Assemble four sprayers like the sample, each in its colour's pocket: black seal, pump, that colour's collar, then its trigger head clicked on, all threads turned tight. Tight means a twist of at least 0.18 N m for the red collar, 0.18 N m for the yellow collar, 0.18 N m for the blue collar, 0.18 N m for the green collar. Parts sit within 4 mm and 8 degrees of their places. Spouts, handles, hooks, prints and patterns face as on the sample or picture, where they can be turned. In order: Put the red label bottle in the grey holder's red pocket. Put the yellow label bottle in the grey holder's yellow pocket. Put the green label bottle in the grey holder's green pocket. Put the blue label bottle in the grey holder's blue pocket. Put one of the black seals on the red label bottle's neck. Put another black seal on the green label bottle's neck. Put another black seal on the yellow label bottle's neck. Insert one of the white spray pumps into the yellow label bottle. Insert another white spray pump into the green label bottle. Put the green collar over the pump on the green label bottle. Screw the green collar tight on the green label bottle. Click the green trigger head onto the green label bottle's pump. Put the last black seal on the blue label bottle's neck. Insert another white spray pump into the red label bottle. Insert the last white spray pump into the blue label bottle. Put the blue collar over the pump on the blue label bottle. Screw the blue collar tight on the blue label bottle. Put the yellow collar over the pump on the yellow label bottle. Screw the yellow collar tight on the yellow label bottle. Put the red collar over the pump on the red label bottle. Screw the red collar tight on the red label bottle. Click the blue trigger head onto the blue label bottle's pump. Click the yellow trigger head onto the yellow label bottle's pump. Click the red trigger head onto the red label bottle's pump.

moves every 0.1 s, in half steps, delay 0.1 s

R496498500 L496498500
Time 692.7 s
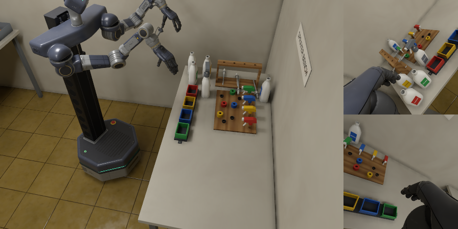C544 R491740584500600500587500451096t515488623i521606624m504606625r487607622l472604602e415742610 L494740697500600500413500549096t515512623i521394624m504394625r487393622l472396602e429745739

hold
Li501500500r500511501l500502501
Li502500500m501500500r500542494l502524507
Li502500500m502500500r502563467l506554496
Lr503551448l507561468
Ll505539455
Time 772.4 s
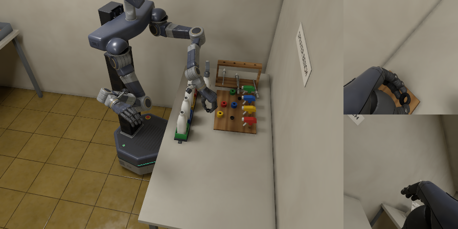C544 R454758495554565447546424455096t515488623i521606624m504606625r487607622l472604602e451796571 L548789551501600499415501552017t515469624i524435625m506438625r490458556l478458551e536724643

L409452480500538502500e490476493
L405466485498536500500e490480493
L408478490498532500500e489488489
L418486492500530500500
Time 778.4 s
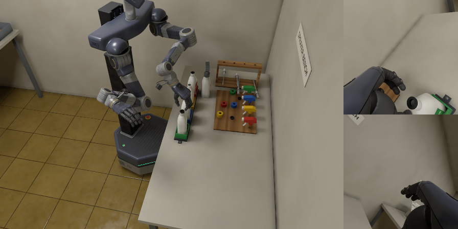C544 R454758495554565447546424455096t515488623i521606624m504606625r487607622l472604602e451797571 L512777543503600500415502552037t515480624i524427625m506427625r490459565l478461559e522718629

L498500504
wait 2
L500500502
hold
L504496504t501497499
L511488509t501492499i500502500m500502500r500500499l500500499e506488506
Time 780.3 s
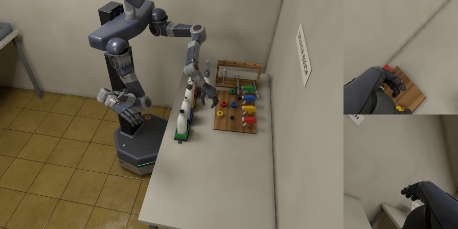C544 R454758495554565447546424455096t515488623i521606624m504606625r487607622l472604602e451797571 L552789558501600500408501539035t515478625i524428625m506428626r490460566l479461560e538722646

L580552530500474500500
L580554532500472500500
L580556532498470500500
L576554529498470500500e487538479
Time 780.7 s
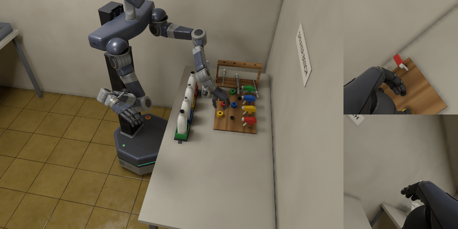C544 R454758495554565447546424455096t515488623i521606624m504606625r487607622l472604602e451797571 L571801565501600500402500519035t515478625i524428625m506427626r490460566l479461560e539731647

L568550525500474500500
L559542522500484500500
L547534519500492500500
L535526514
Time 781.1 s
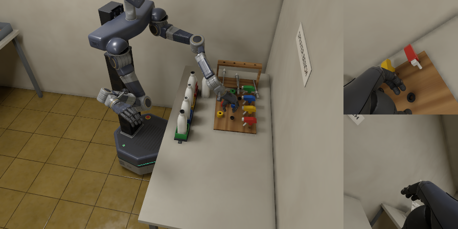C544 R454758495554565447546424455096t515488623i521606624m504606625r487607622l472604602e451796571 L586812570500600500400500500035t515478625i524428625m506427626r490460566l479461560e536739643

L521518509
L508506507
hold
hold
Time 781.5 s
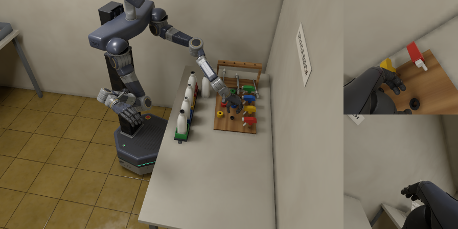C544 R454758495554565447546424455096t515488623i521606624m504606625r487607622l472604602e451796571 L592816572500600500400500499035t515478625i524428625m506427626r490460566l479461560e535743642

hold
hold
L500516502498500500500
L500534502
L498542502
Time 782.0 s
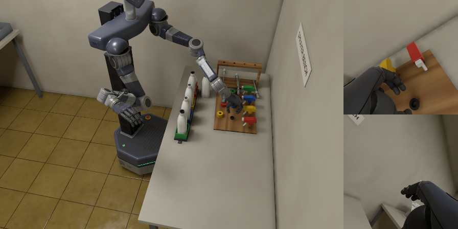C544 R454758495554565447546424455096t515488623i521606624m504606625r487607622l472604602e451796571 L592818572500600500400500499035t515478625i524428625m506427626r490460566l479461560e534744642

L498542502
L498534504
L498524504
L498512504
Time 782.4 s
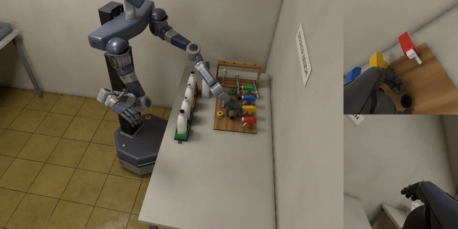C544 R454758495554565447546424455096t515488623i521606624m504606625r487607622l472604602e451796571 L592826572500600500400500499035t515478625i524428625m506427626r490460566l479461560e530750638

hold
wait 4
L498496504
hold
hold
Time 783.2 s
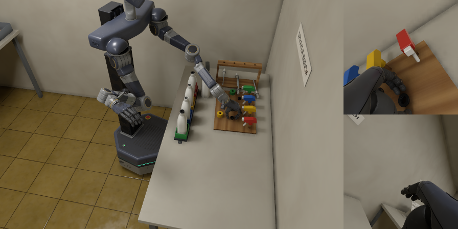C544 R454758495554565447546424455096t515488623i521606624m504606625r487607622l472604602e451796571 L592829572500600500400500499035t515478625i524428625m506427626r490460566l479461560e529751638

hold
Lt500494500i500509500m500509500
Li500510500m500511500
Lt500494500i500506500m500506500
Lt500495500i500504500m500504500
Lt500497499i500502499m500502499
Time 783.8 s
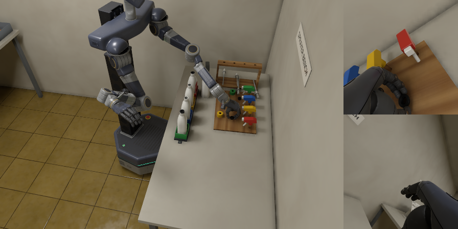C544 R454758495554565447546424455096t515488623i521606624m504606625r487607622l472604602e451796571 L592829572500600500400500499022t515474625i524436626m506436626r490460566l479461560e529751638

Lt500492498i499506499m500505498r500500498l500500498
Lt501486496i499508498m500507497r500500497l501500497
Lt501484495m500507497
Lt501484495i499509497m500508497r500500497l501499497
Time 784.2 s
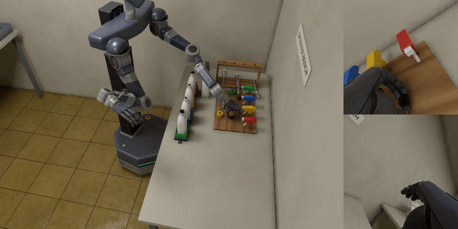C544 R454758495554565447546424455096t515488623i521606624m504606625r487607622l472604602e451796571 L592829572500600500400500499019t515472624i524437626m506438625r490460564l479461558e529751638

Lt501489498i499507498m500505499r500500497
Lt501490498l500500498
Lr500500497l500500498
Ll500500498
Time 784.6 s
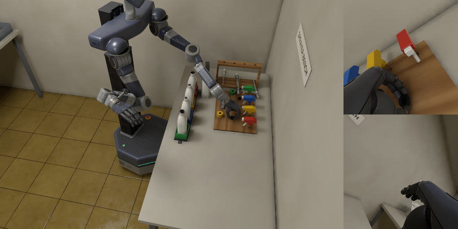C544 R454758495554565447546424455096t515488623i521606624m504606625r487607622l472604602e451796571 L592829572500600500400500499019t515472624i524438626m506438626r490460561l479460555e529751638

L498492504t501490497i498506498r500499497l500499498
L498484504m500504498l500499498
L498474506t502491498r500499498l500499498
L493468508500496500500t502490497r500499499
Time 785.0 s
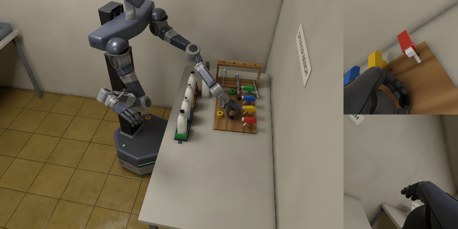C544 R454758495554565447546424455096t515488623i521606624m504606625r487607622l472604602e451796571 L592827572500600500400500499019t515472624i524438626m506438626r490459558l479459553e530750639

L487462509500492500500t502488497m499504498l500499499
L477458512500490500500t501488497r499499499e523464518
L471452518500490500500i499507498r499499499e526454524
L462450523500492500500t501487497m500504499r499499499
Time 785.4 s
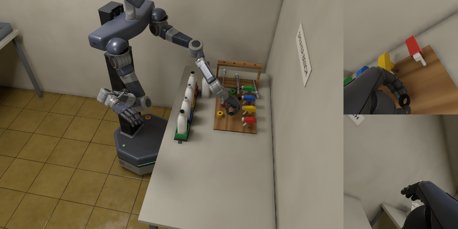C544 R454758495554565447546424455096t515488623i521606624m504606625r487607622l472604602e451796571 L589819573500600500400500494019t516472624i523437626m506439625r490458557l478458551e535744643

L454446527500492500500t501486496i499508497m500505498
L446446530500492502500t501484496i499509497m500506498
L440442532500496502500r500499500
L433440535e519454539
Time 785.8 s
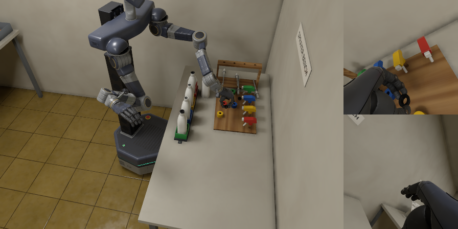C544 R454758495554565447546424455096t515488623i521606624m504606625r487607622l472604602e451796571 L579808578501600499401501488018t516472624i524437625m506439625r489458556l478458551e541734651

L427440539500504500500e515448537
L425442541500510502500
L423442541502514502500
L423442539502516502500
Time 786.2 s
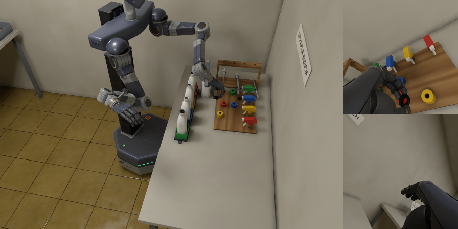C544 R454758495554565447546424455096t515488623i521606624m504606625r487607622l472604602e451797571 L564795586501600499400501491018t516471624i524438625m506439625r490457556l478458551e545723660

L421446541502520502500e504458534
L419448541500526502500e501454538
L419454539500530502500e501462538
L421464537500532502500e500474532
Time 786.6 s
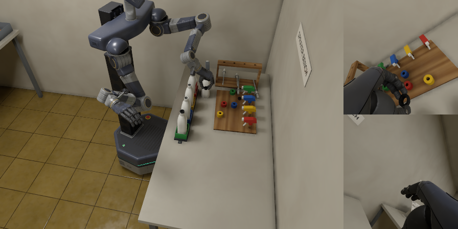C544 R454758495554565447546424455096t515488623i521606624m504606625r487607622l472604602e451797571 L547783595501600499400501506018t516471624i524438625m506439625r490457556l478458551e546714669

L426476533500528502500e498480522
L432488527502516502500
L442496522t500487496i499508498m500505498
L455500517500502500500t500488497m500504498
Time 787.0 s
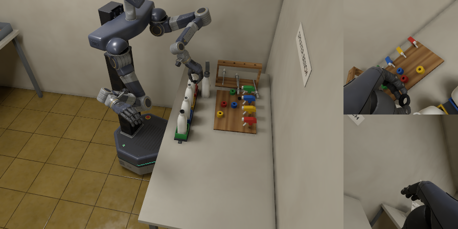C544 R454758495554565446546424455096t515488623i521606624m504606625r487607622l472604602e451796571 L531778602500600500403500525018t516471624i524438625m506439625r490457556l478458551e546709673

L471502514t500489497i499507498
hold
hold
hold
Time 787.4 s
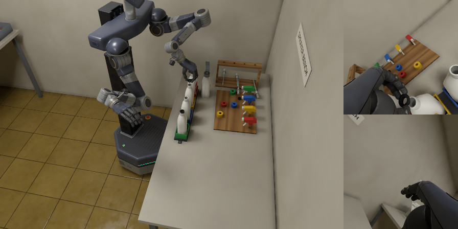C544 R454758495554565447546424455096t515488623i521606624m504606625r487607622l472604602e451797571 L524778605501600499403501525018t515472624i524438626m506438625r490457556l478458551e546709671

hold
hold
L498500500
L498502500
hold
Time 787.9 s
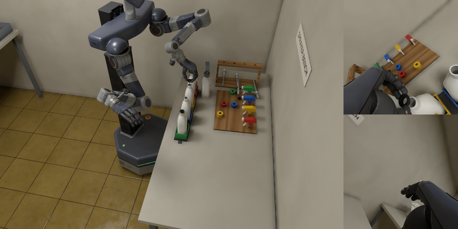C544 R454758495554565447546424455096t515488623i521606624m504606625r487607622l472604602e451797571 L524778604500600500403500525018t515472624i524438625m506439625r490457556l478458551e546709671

hold
hold
L500510500
L500522500498500500500
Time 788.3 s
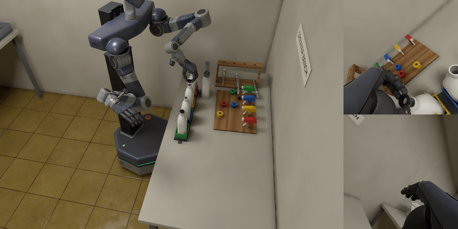C544 R454758495554565447546424455096t515488623i521606624m504606625r487607622l472604602e451797571 L524779604500600500403500525018t515472624i524438625m506439625r490457556l478458551e546710671

L500520500e498504494
L500512502e498500496
L500506502
L498506504
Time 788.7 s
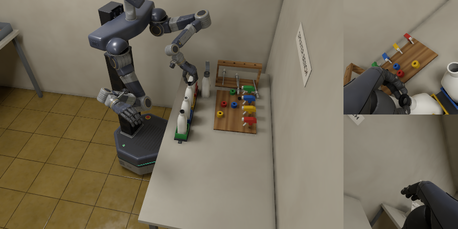C544 R454758495554565447546424455096t515488623i521606624m504606625r487607622l472604602e451796571 L525783604500600499403500525018t515472624i524438625m506439625r490457556l478458551e546711670

Lt502489497i498508498m500504499
L500504502
L500504502
hold
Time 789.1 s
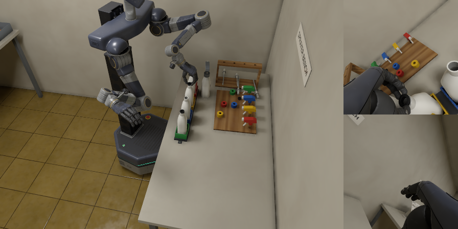C544 R454758495554565447546424455096t515488623i521606624m504606625r487607622l472604602e451796571 L525784604500600499403500525019t515472624i524438626m506438625r490457556l478458551e546712670

L498502502500504498500t502488497
L498502502500512498500t502486496i499509497m500505498
L500502502500520500500t502484496m500506498
L500502502500526500500i498510497
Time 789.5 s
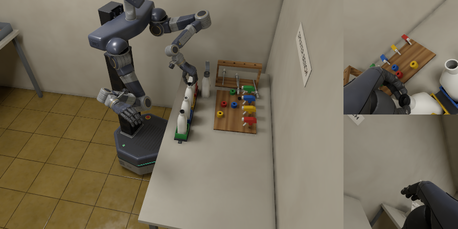C544 R454758495554565447546424455096t515488623i521606624m504606625r487607622l472604602e451796571 L525784604501600499405501531018t516472624i524438626m506439625r490457556l478458551e546712670

L498504502500530500500
L498504502500532500500e505496536
L498504504500532500500
L500504504500532500500t501486496m500505498
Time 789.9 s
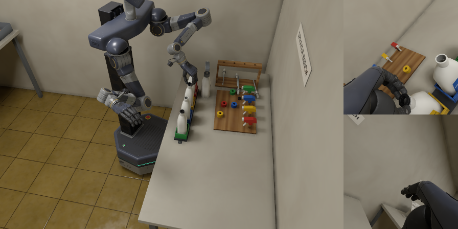C544 R454758495554565447546424455096t515488623i521606624m504606625r487607622l472604602e451797571 L525784604501600499414501551018t516471624i523437626m506439625r490457556l478458551e547711677

L498504502500528502500
L498506502500524502500t500487497i499510497m500504499
L498504502500514500500
Lt500488497
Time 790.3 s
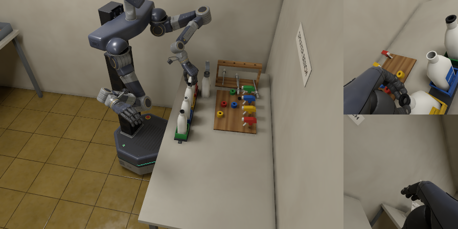C544 R454758495554565447546424455096t515488623i521606624m504606625r487607622l472604602e451797571 L525785604500600499426501567018t516471624i523437626m506439625r490457556l478458551e548712684

L498502504500502500500i499509497m500503498
Lt500489497i499508497
Lt500490498m500502499
Lt500488497i499509497m500504499
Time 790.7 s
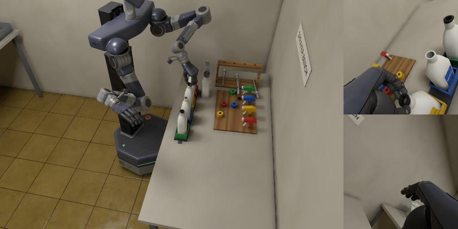C544 R454758495554565447546424455096t515488623i521606624m504606625r487607622l472604602e451797571 L525785604500600499426501568018t515471624i524437625m506439625r490457556l478458551e548712685

L498506502t501485496i498510497m500505499e500498498
L498508502t501484495m500505498e500498498
L498510502
L500510502t502485496
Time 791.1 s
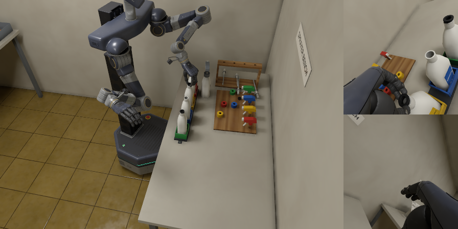C544 R454758495554565446546424455096t515488623i521606624m504606625r487607622l472604602e451797571 L525785604500600499426501568017t514471624i523438625m506439625r490457556l478458551e548711685

L500508502
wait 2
L498506502t502493498i499505498m500502499
L498504504t500499500i500500501m500501500
L498502504t500501500i500498500m500499500
L498500502t500503500i500497500m500497500
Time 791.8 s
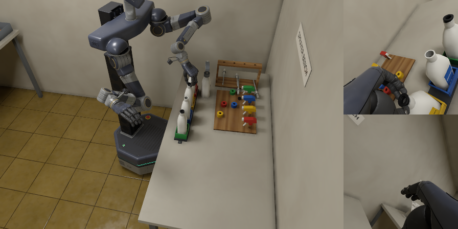C544 R454758495554565447546424455096t515488623i521606624m504606625r487607622l472604602e451797571 L525786604500600499426501568019t514472624i523437626m506439625r490457556l478458551e548712685

L498490502t500504500i500496499m500496500
L498478502t501508500i500492500m500489500r500501502l500501501
R498498502 L498474502t501506500r500500504l501502505
L498474502r500501504l500501503
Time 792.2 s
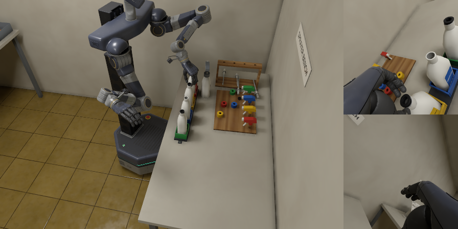C544 R454758495554565447546424455096t515488623i521606624m504606625r487607622l472604602e451797571 L525783604500600499426501568032t514478624i523430625m506431625r490457557l478459552e548711685

L500474502t501501500r501503504l501502504e497482510
L500476502r500502504l501502503e495482508
L500486502r500501505
Ll500500502
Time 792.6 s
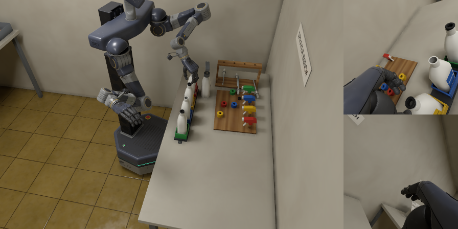C544 R454758495554565447546424455096t515488623i521606624m504606625r487607622l472604602e451796571 L525778604500600499426501568037t515480624i523428625m506427625r490460563l479461557e547707687

hold
Lr500500501l500500501
Lt500497500i500505500m500504500l500500501
Lt500496500
Lt500496500i500505500m500504500
